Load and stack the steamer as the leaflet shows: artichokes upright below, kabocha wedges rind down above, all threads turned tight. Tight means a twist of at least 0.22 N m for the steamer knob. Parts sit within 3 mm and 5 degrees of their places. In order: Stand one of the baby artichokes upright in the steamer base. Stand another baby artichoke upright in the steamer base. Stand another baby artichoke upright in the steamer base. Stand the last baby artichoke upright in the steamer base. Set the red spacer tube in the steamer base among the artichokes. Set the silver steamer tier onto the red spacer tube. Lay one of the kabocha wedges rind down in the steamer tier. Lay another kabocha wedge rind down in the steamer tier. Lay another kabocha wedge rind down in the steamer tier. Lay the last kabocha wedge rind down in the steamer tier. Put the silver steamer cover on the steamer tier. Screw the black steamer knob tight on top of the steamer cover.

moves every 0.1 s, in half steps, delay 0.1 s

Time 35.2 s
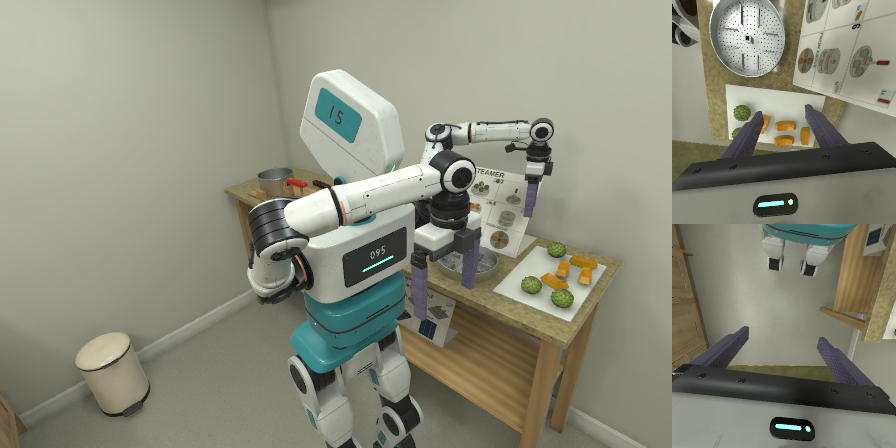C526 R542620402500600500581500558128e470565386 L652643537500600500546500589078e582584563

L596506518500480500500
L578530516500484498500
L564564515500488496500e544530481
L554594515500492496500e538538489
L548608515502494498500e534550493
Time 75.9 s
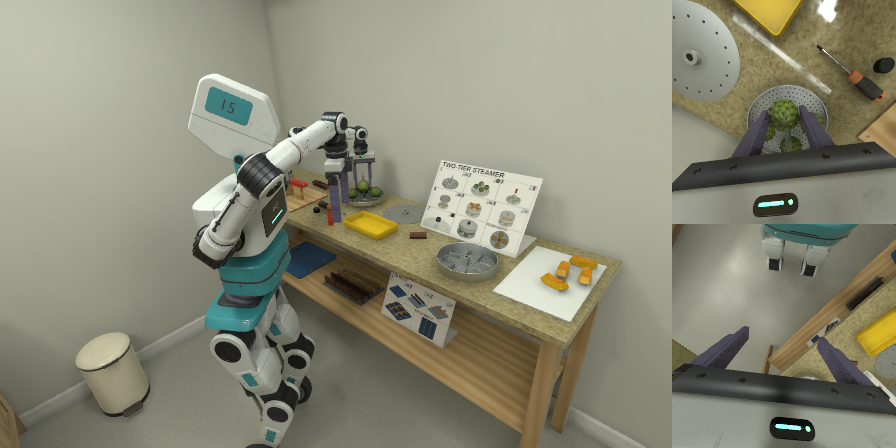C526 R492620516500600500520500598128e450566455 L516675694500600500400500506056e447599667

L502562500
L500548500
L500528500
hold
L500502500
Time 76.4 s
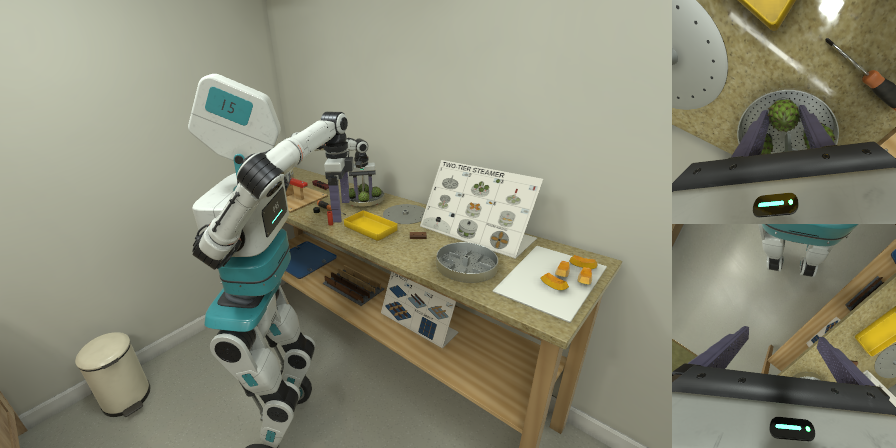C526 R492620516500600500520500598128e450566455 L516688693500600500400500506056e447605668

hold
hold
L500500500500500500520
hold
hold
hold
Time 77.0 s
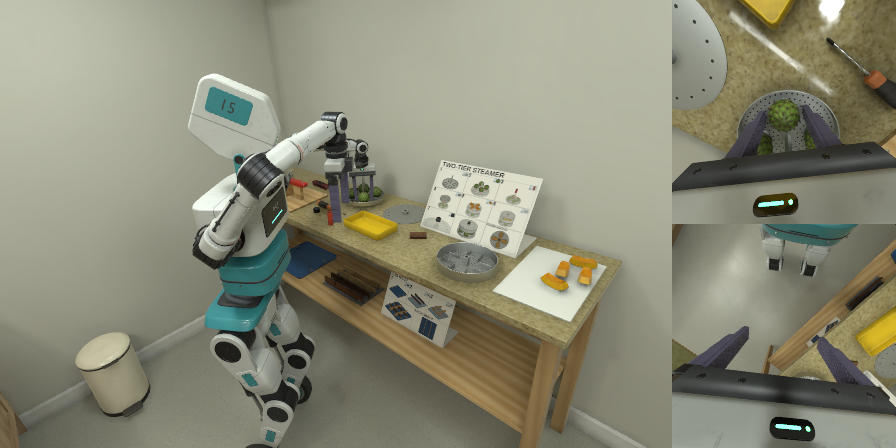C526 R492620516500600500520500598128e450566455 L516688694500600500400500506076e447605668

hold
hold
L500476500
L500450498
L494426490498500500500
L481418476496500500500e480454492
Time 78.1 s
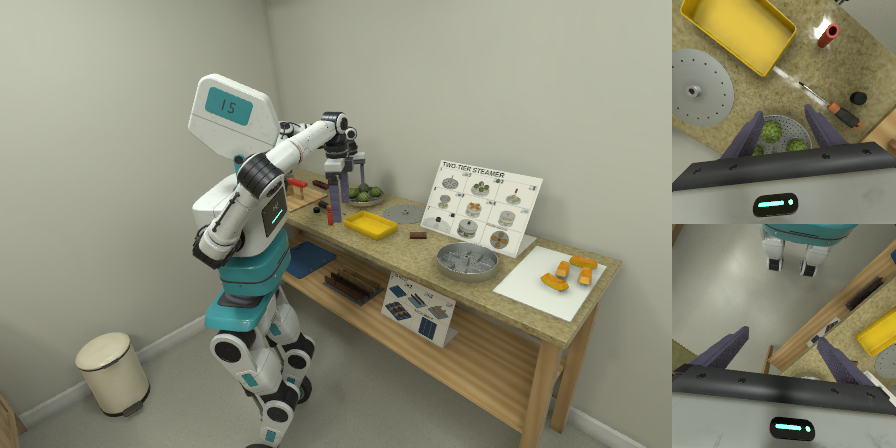C526 R492620516500600500520500598128e450566455 L499669673500599486400501506076e428589665

L416512400478500502500e428470482
L416516404478500502500
L416520412478500502500
L432518430482500502500
L453512451488500502500
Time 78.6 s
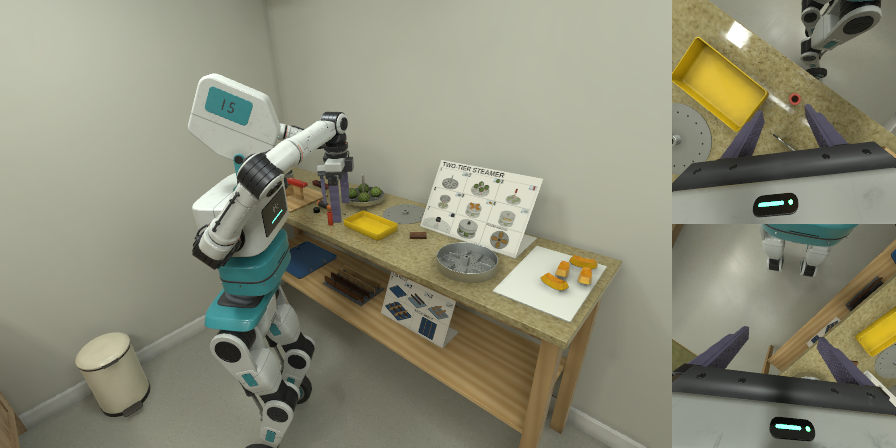C526 R492620516500600500520500598128e450566455 L477673649499595468400501505076e408583660

L475506475492502502500
L494502492
hold
hold
L498528500500500502472
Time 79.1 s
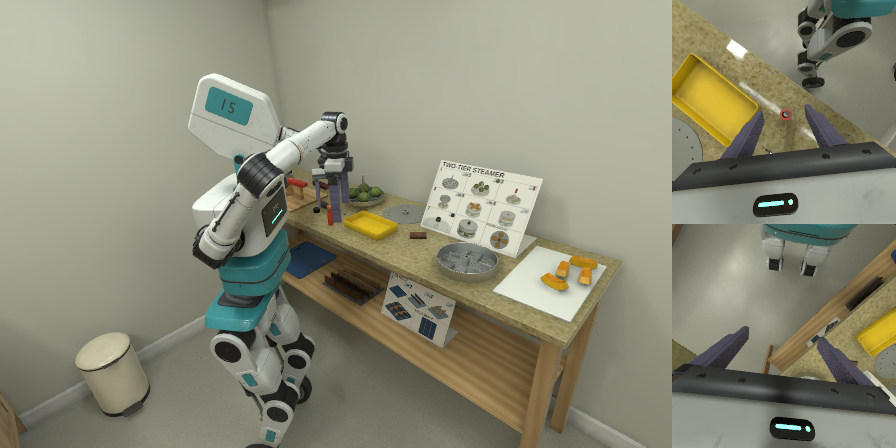C526 R492620516500600500520500598128e450566455 L474674645498594465400500506076e406583660

L496552500
L498552500
L500540500
L500522500
hold
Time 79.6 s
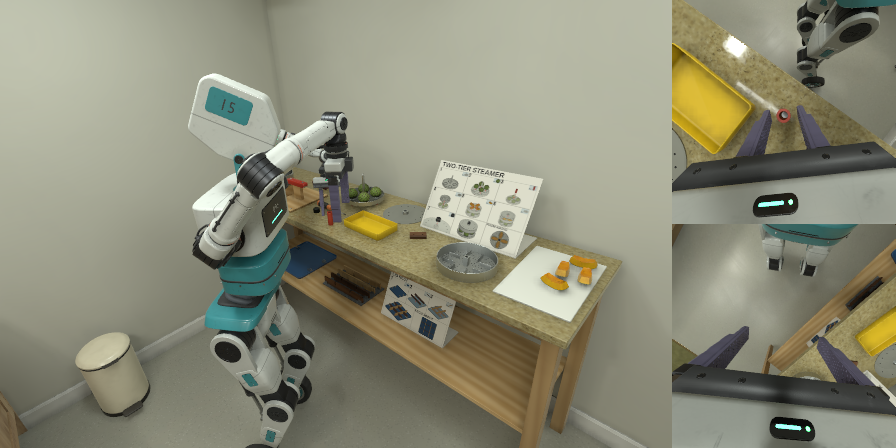C526 R492620516500600500520500598128e450566455 L474685645497593465400499506048e410586662

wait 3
L500500500500500500460
L500500500500500500460
L500500500500500500460
hold
L500500500500500500474
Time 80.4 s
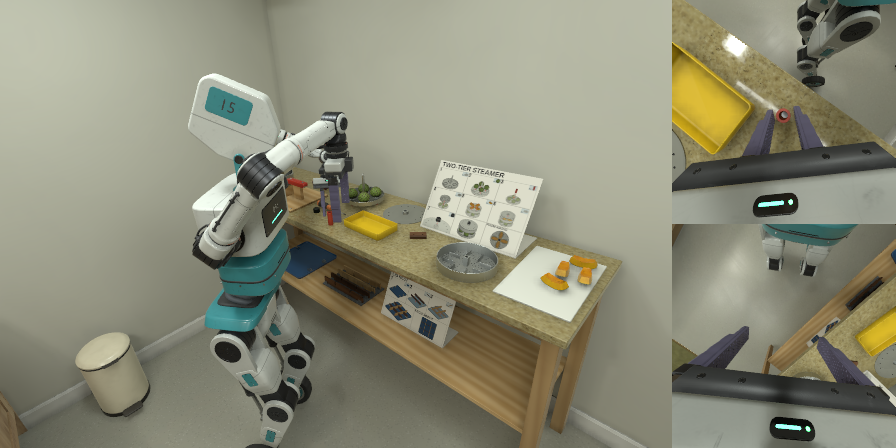C526 R492620516500600500520500598128e450566455 L474685645498594465400500506024e410586662

hold
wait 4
L500476500
L502446502500498500500
L508416512500492500500
L521400524500484500500e476506495
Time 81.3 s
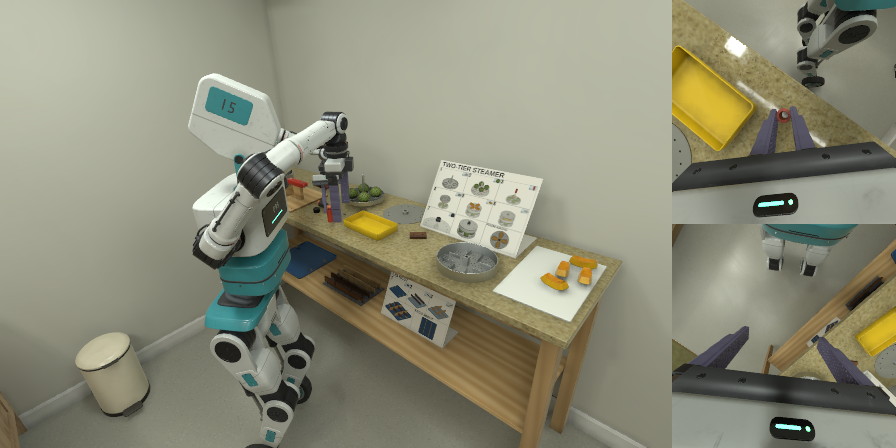C526 R492620516500600500520500598128e450566455 L474677646498594465400500504023e407583660

L541412547498470500500e490530514
L560436573498456500500e516522518
L574454588498444500500
L580464596500440500500
L580468598502438500500
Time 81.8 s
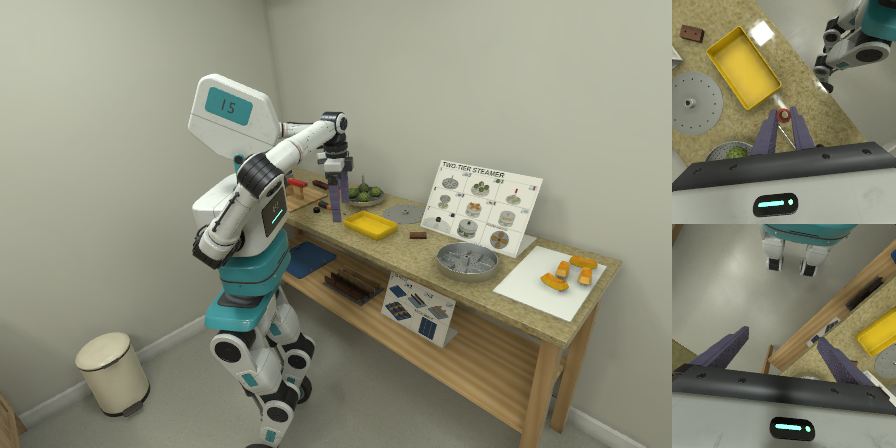C526 R492620516500600500520500598128e450566455 L489657664511593466406499466023e412587663

L578468600502438500500
L576464604502438498500
L574462606502438498500
L566466609502438498500e572502500
L556476607504442500500
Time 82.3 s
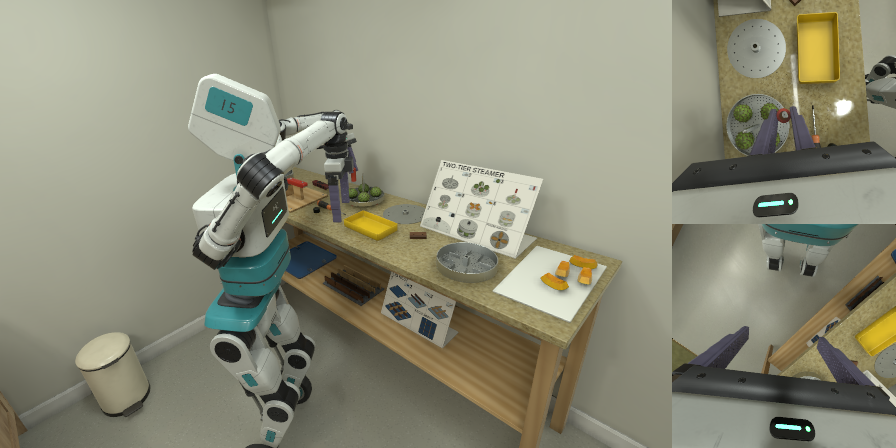C526 R492620516500600500520500598128e450566455 L510647692528593478440499420023e431588665

L544488587504454500500
L529500561502468498500
L515502534502482498500
hold
L502500502
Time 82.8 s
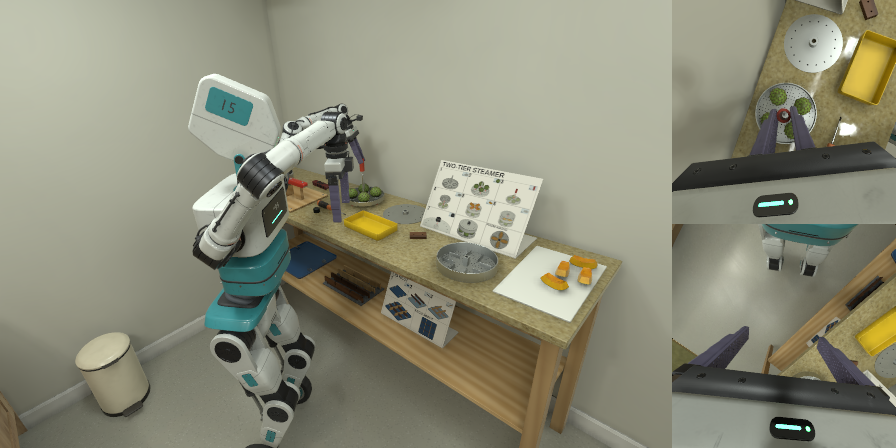C526 R492620516500600500520500598128e450566455 L518645709533594488468500405023e442591665

hold
hold
hold
hold
L500514500
L500526498
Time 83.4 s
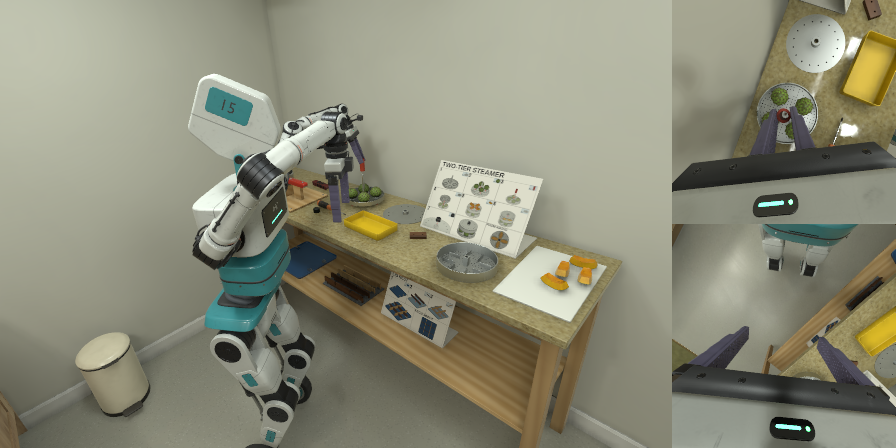C526 R492620516500600500520500598128e450566455 L518645709533594489468500405023e441591665

L500526498
L500520500
L498518500
L500518500
hold
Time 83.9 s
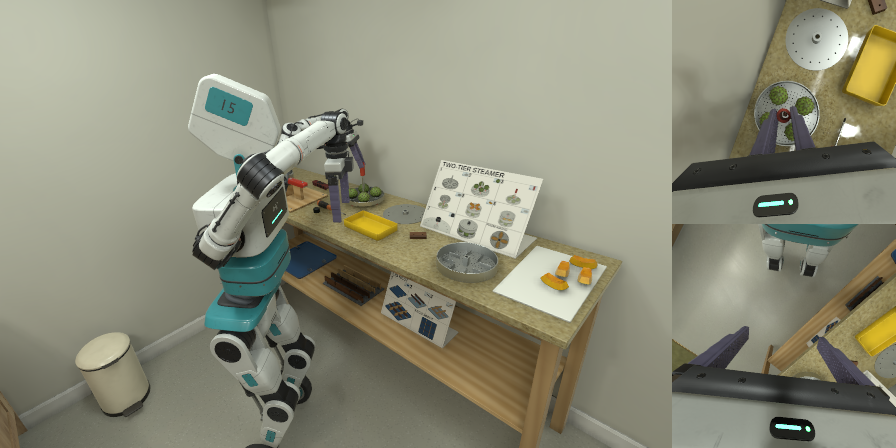C526 R492620516500600500520500598128e450566455 L518652708533594489468500405023e439593666

hold
hold
L500524500
L500552500
L500572500
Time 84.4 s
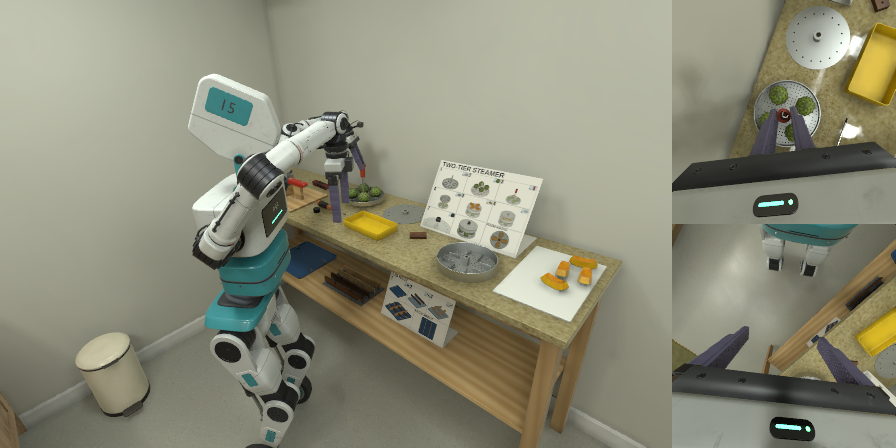C526 R492620516500600500520500598128e450566455 L518656709533594489468500405023e438596667

L500578500
L500582498
L500578500
L500562500
L500540500
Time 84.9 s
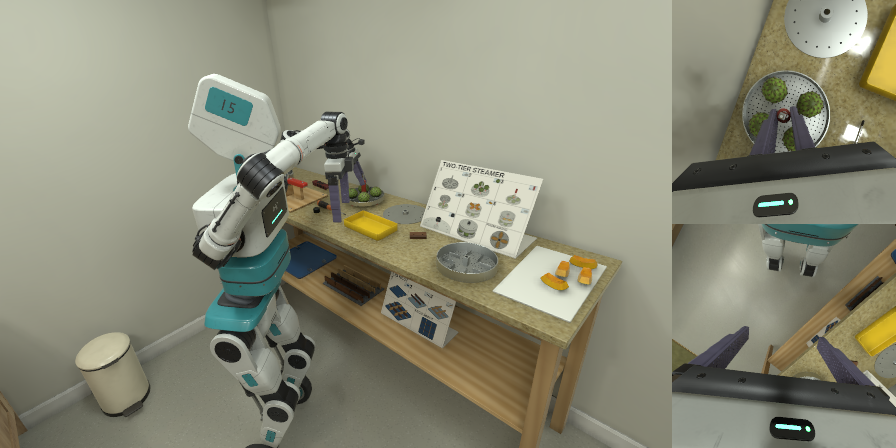C526 R492620516500600500520500598128e450566455 L518678709533594489468500405023e438603670

L500520500
hold
hold
L500500498500500500514
hold
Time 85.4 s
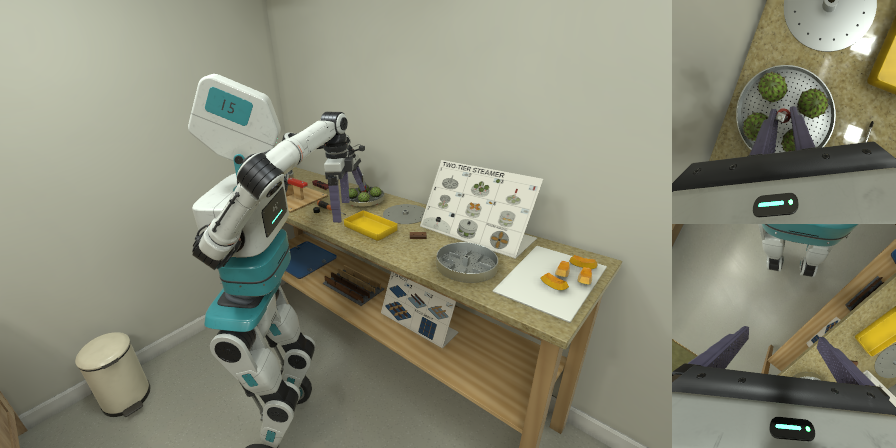C526 R492620516500600500520500598128e450566455 L518681709533594489468500405023e438604670

hold
L500500500
hold
hold
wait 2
L500476500
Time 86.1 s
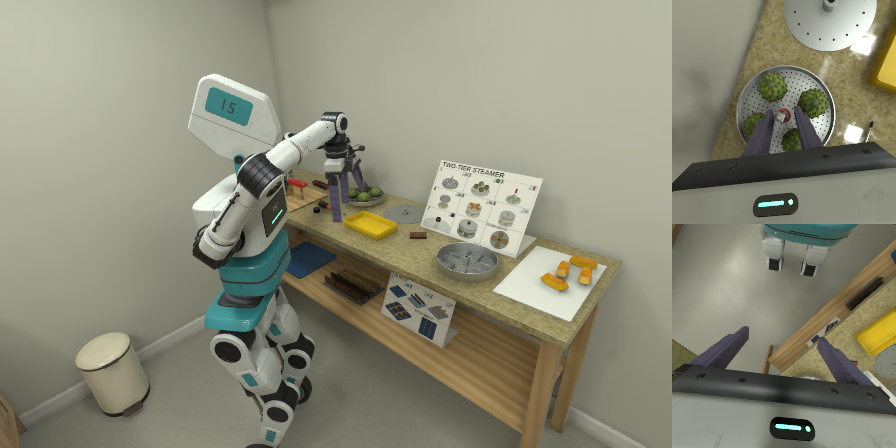C526 R492620516500600500520500598128e450566455 L518681708533594489468500405037e438604670

L500450500
L498418500e500468492
L500398498e504462488
L502402490500504500500e506464488
L503420472500512502500
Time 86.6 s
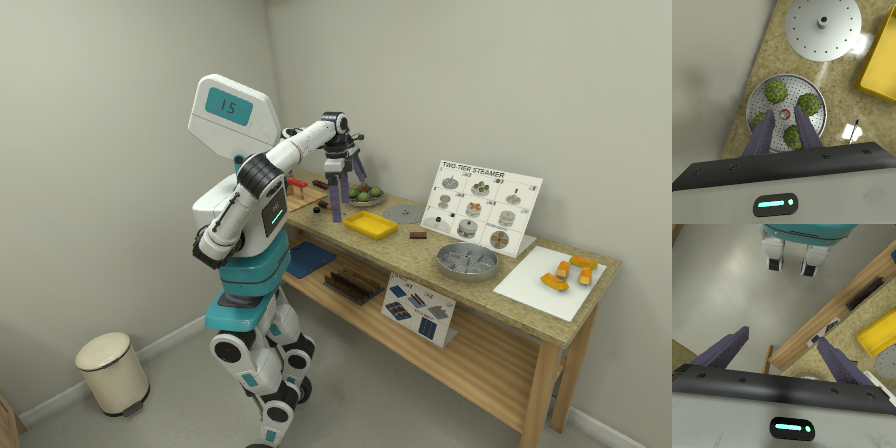C526 R492620516500600500520500598128e450566455 L518662708533594489468500405037e438596668

L511450436500528502500
L516476402500544502500
L519494386502552504500
L519502378502554504500e508484492
L519510376502554504500e516486492
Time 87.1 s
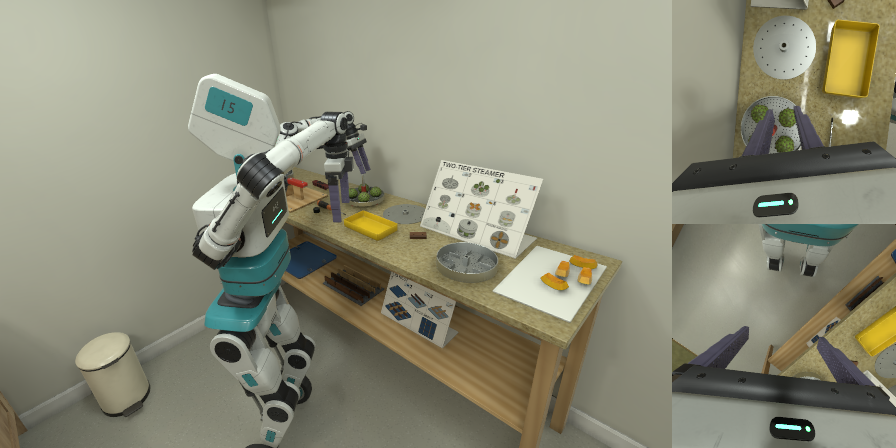C526 R492620516500600500520500598128e450566455 L522653685525595480437500423037e438590665

L519510378502556502500e524492491
L519512378502556502500
L519512378504556502500
L521514379504554502500
L521516379502554500500
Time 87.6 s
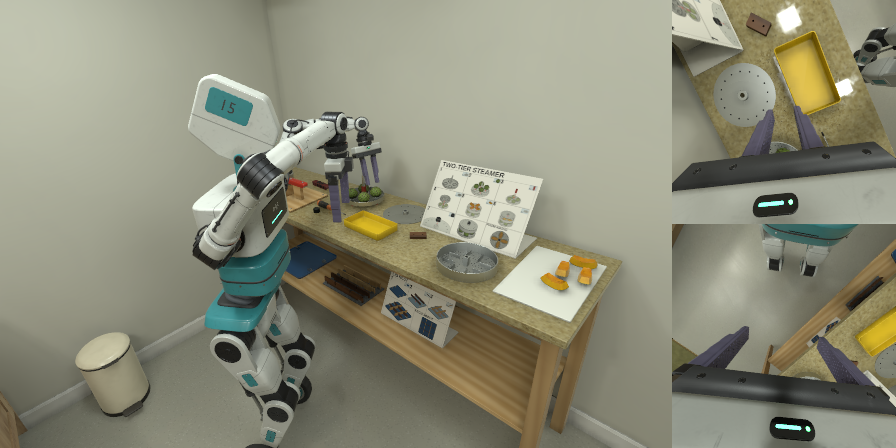C526 R492620516500600500520500598128e450566455 L527656651509596475406500466037e448588661

L521520381502554500500e557480467
L519526384502554500500e563476457
L519538386502552498500
L520548392502550498500
L520552396502548498500
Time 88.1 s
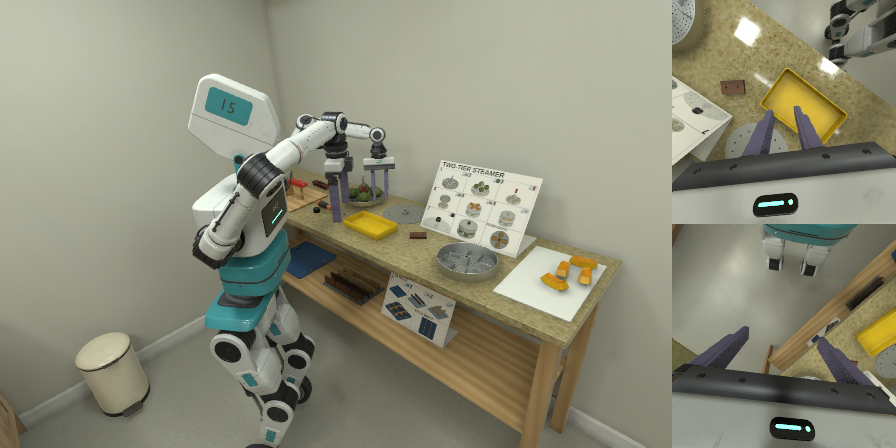C526 R492620516500600500520500598128e450566455 L532664619496597478401499517037e465583649

L520552404502544498500e565516457
L516542424502534496500e551522469
L513530448500524496500e533512475
L507514474498512498500
hold
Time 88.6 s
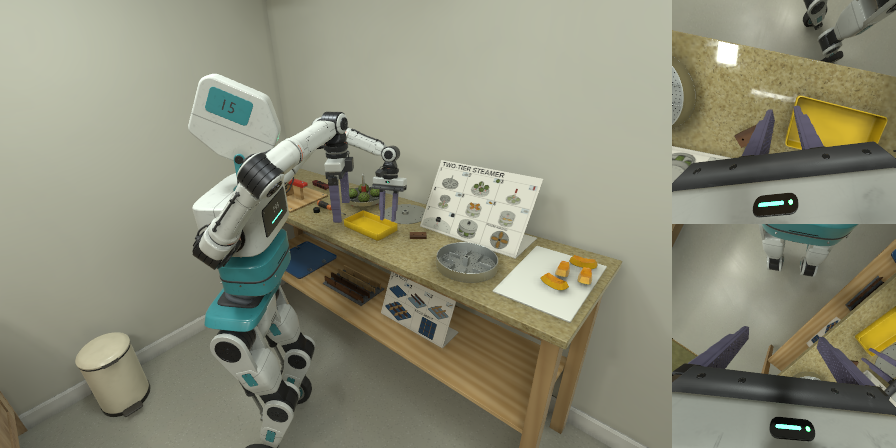C526 R492620516500600500520500598128e450565455 L536675598490598483413499548037e478586640

L502500500
hold
B501500499
B508500494
B520500486
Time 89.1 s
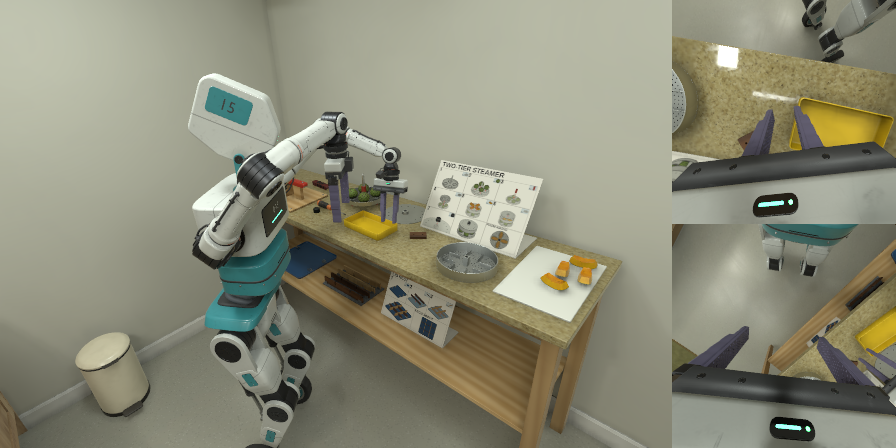C526 R492620516500600500520500598128e450566454 L537675597490598482413500549037e480586639

B534499477
B545499468
R504502496 L504502496 B554498462
B559498458
B560498458
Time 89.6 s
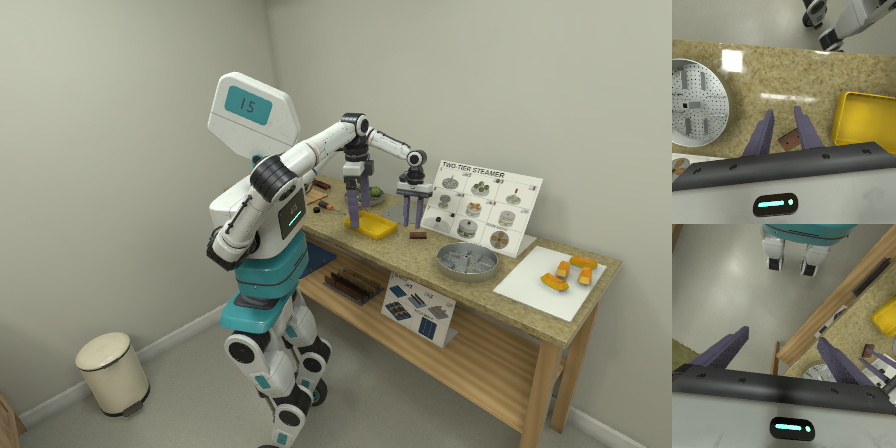C526 R511620500500600500531500595128e464565442 L565675576489598483419500558037e517586622

B557498459
B551498463
B542498469
B531499478
B518500487
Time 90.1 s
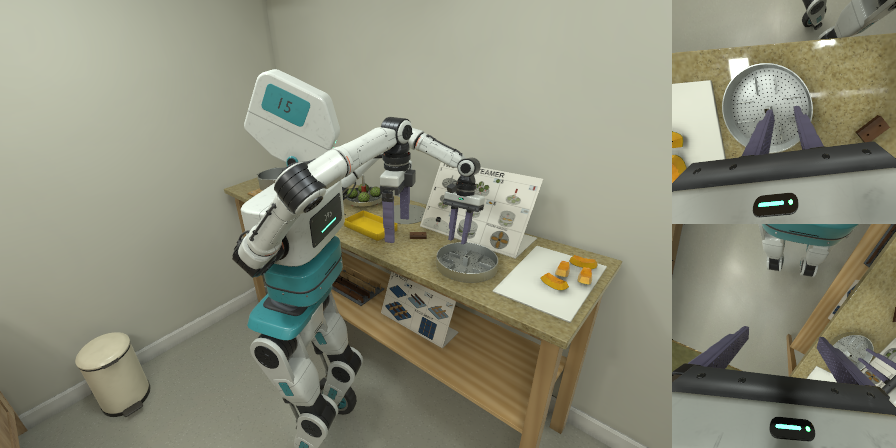C526 R532620477500600500544500590128e476566428 L596675545486598486428500569037e552586599

R498498504 L496498504
hold
hold
L502500500
hold
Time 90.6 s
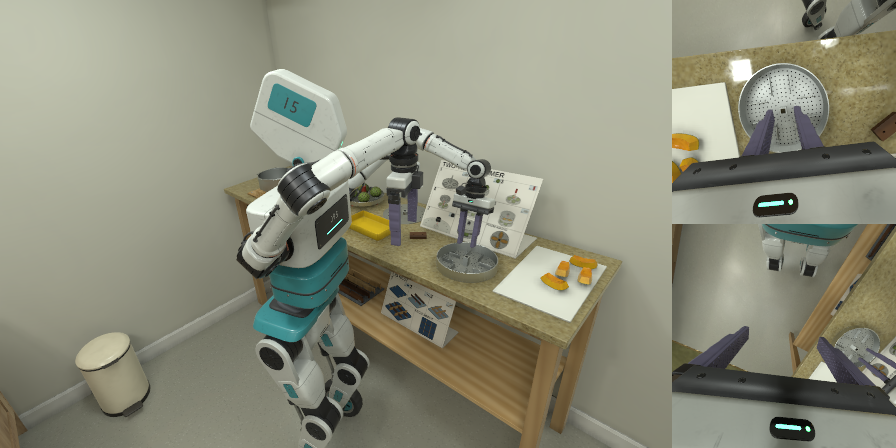C526 R534620475500600500545500589128e477566428 L598675542486598485429500570037e553586599

hold
hold
L500522498500502500500
L502546496
L502564496502502500500
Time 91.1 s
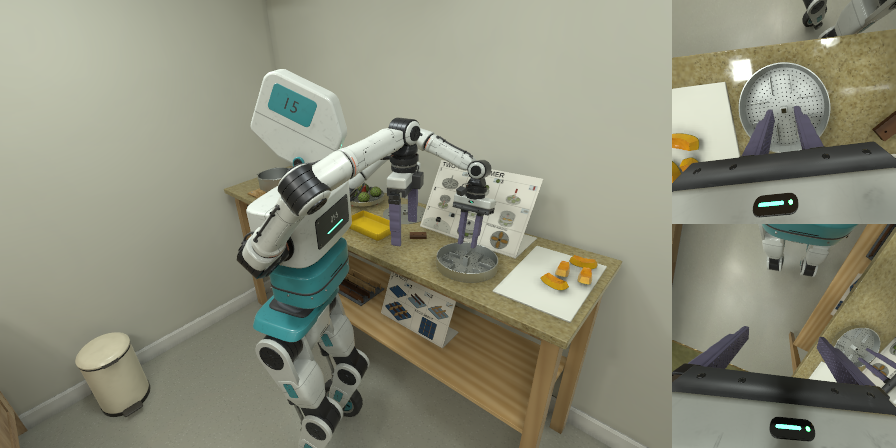C526 R534620475500600500545500589128e477566428 L598678542486598486429500571037e555588597

L500568498
L500556500
L500536502
L500518500
hold
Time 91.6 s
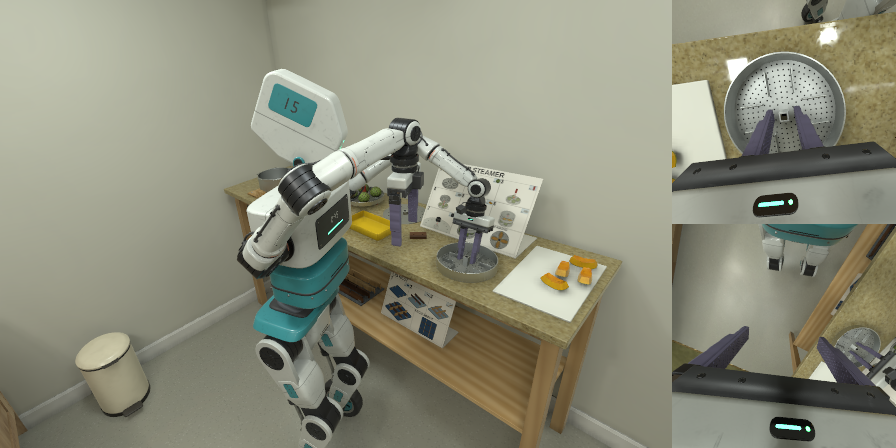C526 R534620475500600500545500589128e477566428 L599692541486598486430500571037e558592595

hold
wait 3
L500498502
hold
L498500502
hold
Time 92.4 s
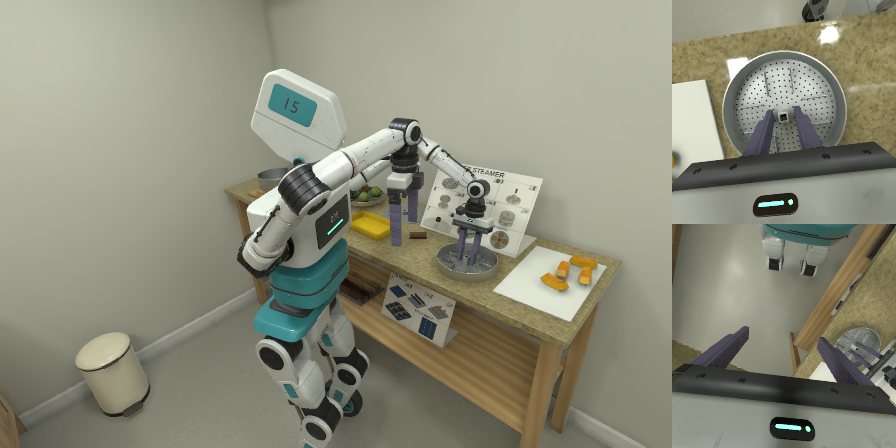C526 R534620475500600500545500589128e477566428 L599692541486598486430500571037e558592596

hold
L500500500500500500463
hold
hold
hold
hold
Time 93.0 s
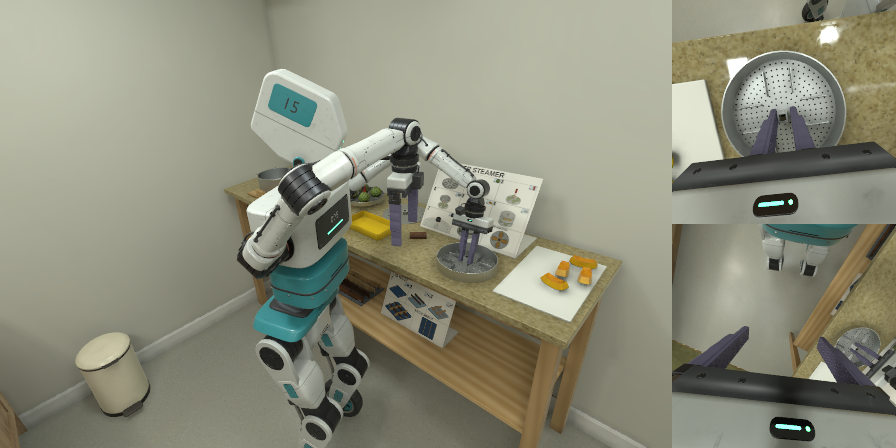C526 R534620475500600500545500589128e477566428 L598692542486598486430500571017e558592596

hold
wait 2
L500476500
L498448502
L492414508498504500500
L478394520500508500500
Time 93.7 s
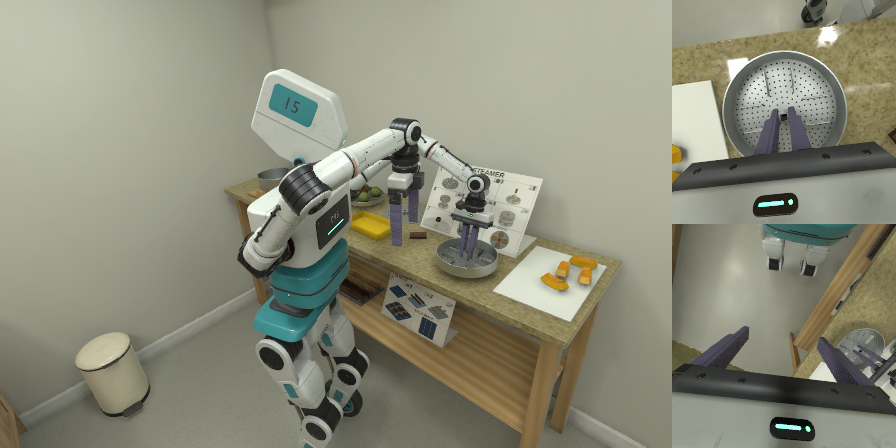C526 R534620475500600500545500589128e477566428 L598682543485598486430500572017e555588599

L457408543500514500500
L435438565500520500500
L422460584500526500500
L416468588500530502500
L420476580500528502500
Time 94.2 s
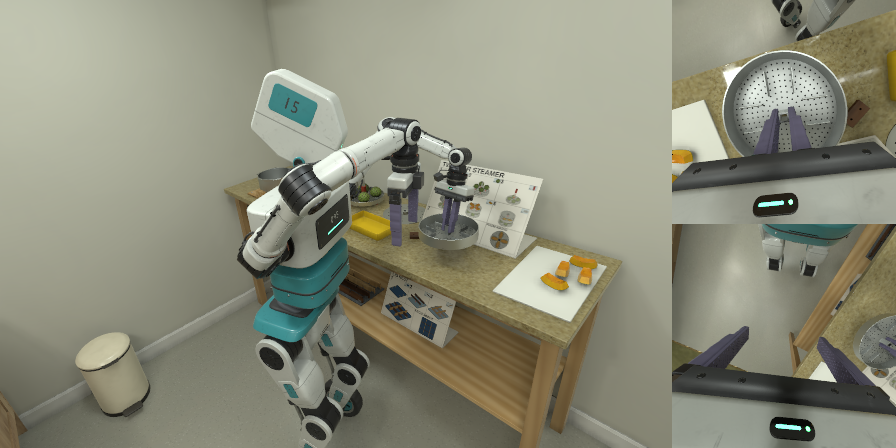C526 R534620475500600500545500589128e477566428 L580666561484598489447501585017e538589621

L428480572500524502500
L439482561502520504500e463584561
L457486545502514502500e479576538
L471492531502510502500
L477492525502510502500e492546514
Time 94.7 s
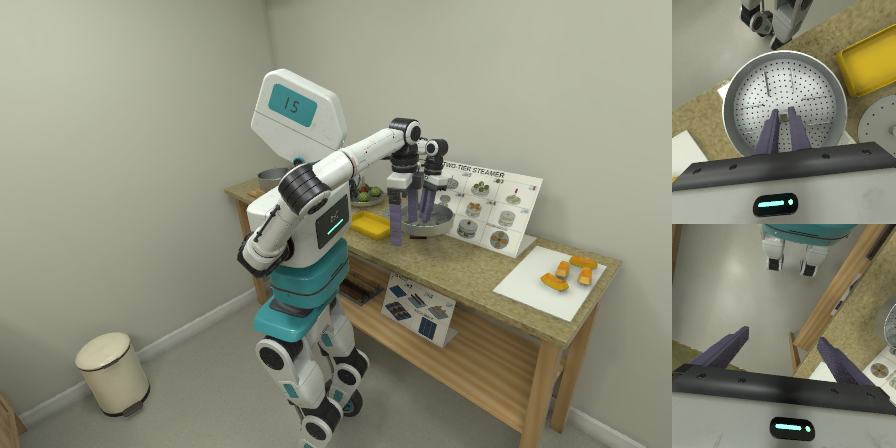C526 R534620475500600500545500589128e477566427 L566662575482598492462501592017e529609636

L477492525500508502500e480512512
L477492525500508500500e462468513
L477490527500508500500e454450511
L475490529500508500500
L461486555500516500500
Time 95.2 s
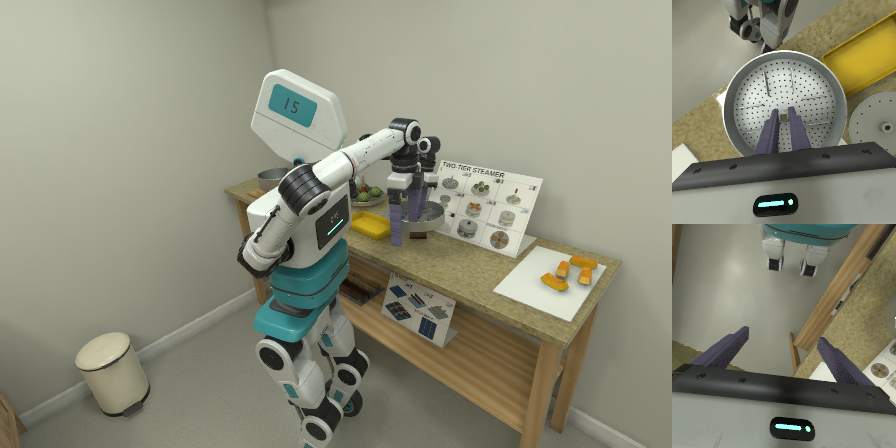C526 R534620475500600500545500589128e477566428 L560660582481598493469501595017e519603639

L442480589502526500500e386432511
L436478607502530500500
L439480613502530500500
L447484617502532500500
L453486621504532502500
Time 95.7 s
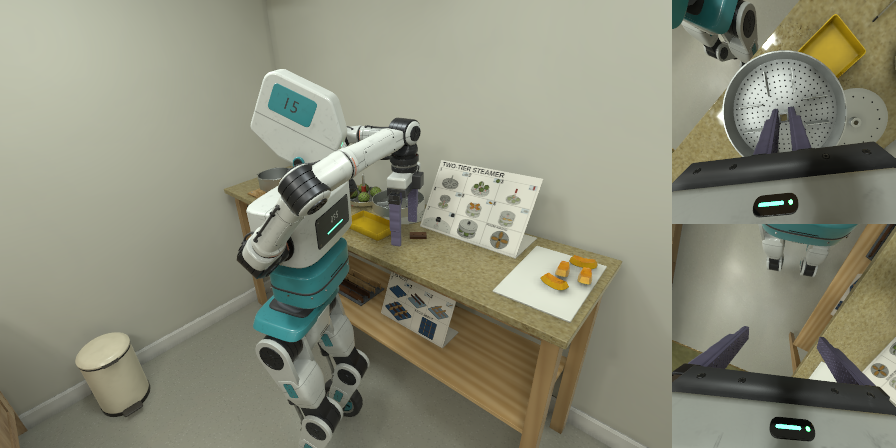C526 R534620475500600500545500589128e477566427 L544656611481598498497502600017e487594641

L457486623504532502500
L463486625502532500500
L467486627504532500500
L467488627504532500500
L469488627504530502500
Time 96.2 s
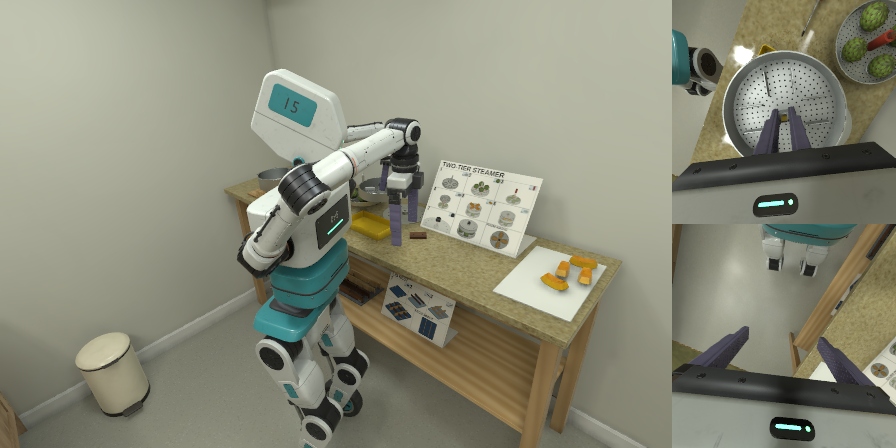C526 R534620475500600500545500589128e477566427 L533654645482598504528502596017e471598640

L471488627504530500500
L471488627504532500500
L471488629504532500500
L471488629504532500500
L471488627506532500500
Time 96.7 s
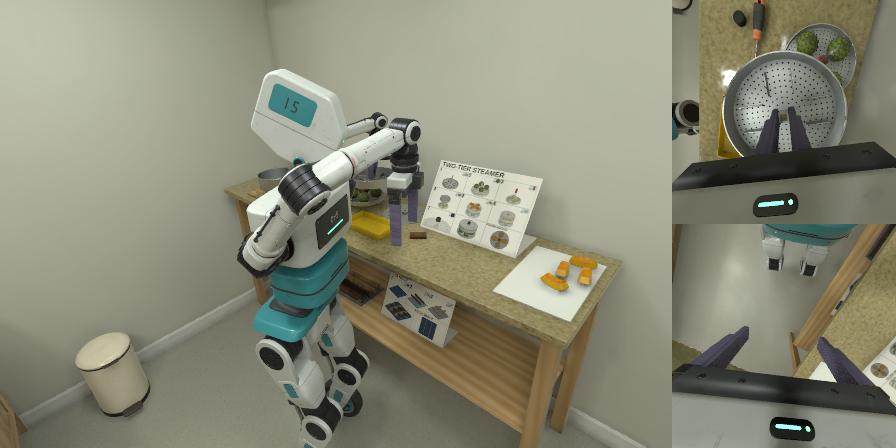C526 R534620475500600500545500589128e477566427 L524653680484598508555502583017e469600640

L473488625506530502500
L475490621504530502500
L480498598504524500500
L486502568506516500500
L495498538506508502500
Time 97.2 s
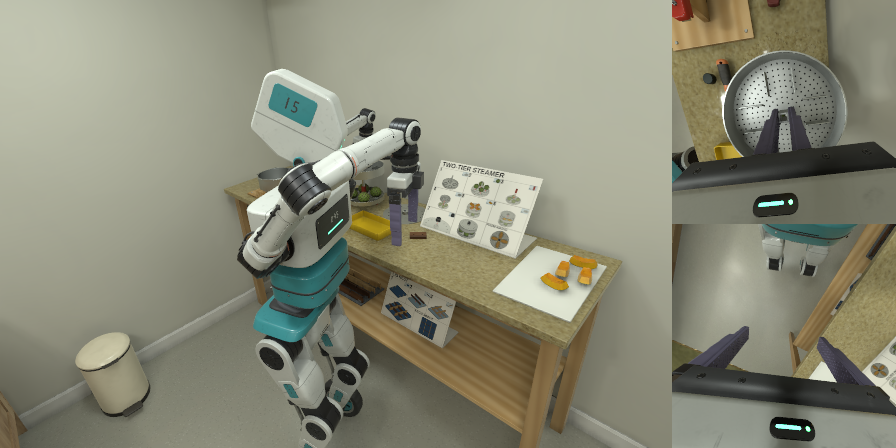C526 R534620475500600500545500589128e477566427 L517653708487598513574501567017e477602643

hold
hold
hold
hold
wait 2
L502494498
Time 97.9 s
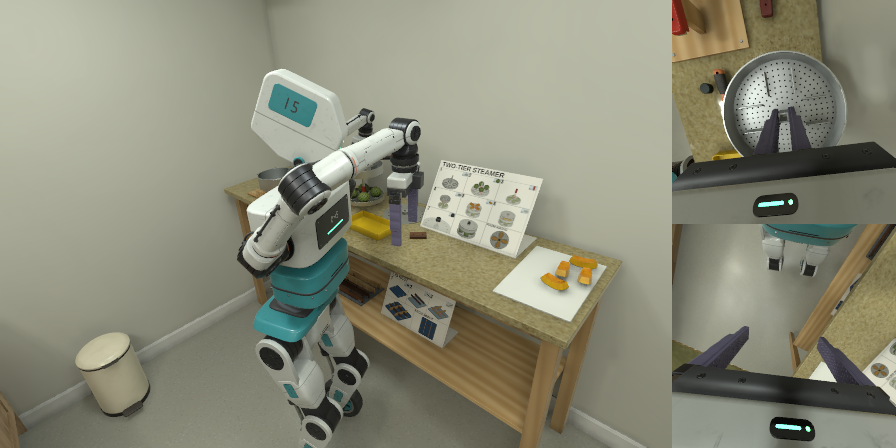C526 R534620475500600500545500589128e477566428 L517653709487598515574500567017e479602643

hold
hold
hold
L500508500500502500500
L500518500
L498518500
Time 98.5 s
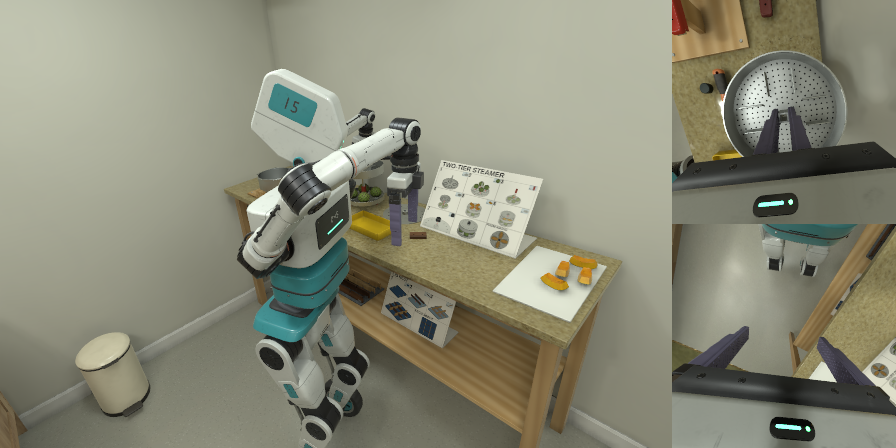C526 R534620475500600500545500589128e477566428 L517654709487598515575500566017e478603643

L498514500
L500514500
L500514498
L500506498
hold
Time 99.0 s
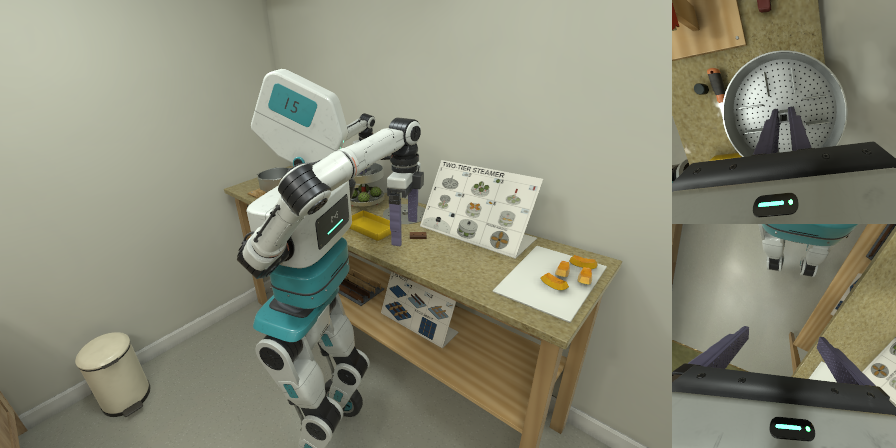C526 R534620475500600500545500589128e477566428 L517659710487598515575500566017e477605644

hold
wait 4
L498498498
hold
L498496500
hold
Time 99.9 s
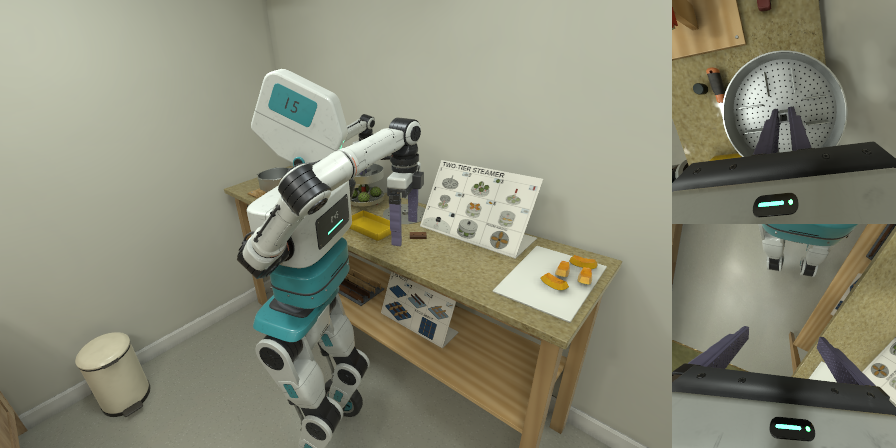C526 R534620475500600500545500589128e477566428 L517660709487598515575500566017e477605644

L500498500
L500514500
L500532500502498500500
L500544502
L498546500
